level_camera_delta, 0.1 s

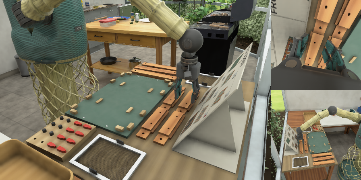R 190 432 727, 0 100 1, -85 -1 53, 56. Base. Camera 493, -3 48 88, 100 5 0

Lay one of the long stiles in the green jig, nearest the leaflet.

R500518499 B500500500
